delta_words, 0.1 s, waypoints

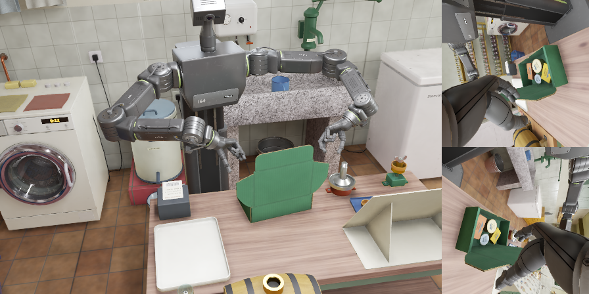R 20 753 1124, 52 78 -35, 50 6 86, 81, tips 13 -8 104, 20 86 105, 5 86 106, -8 34 55, -18 33 50. L 365 754 1188, -22 69 -69, 91 -10 -40, 35, tips 13 -15 104, 20 -63 105, 5 -63 105, -8 -34 56, -17 -33 50. Base. Camera 1004, -2 52 85, 100 4 0

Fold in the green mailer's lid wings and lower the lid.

R right 9 down 6 near 39 tipnear 5 ccw 4 tipright 5 close 1t500500500i500500501r500500499l501500499 L left 12 down 5 near 11 cw 7 close 1t500500500i500500500m500500500r500500500l500500500 B500501500
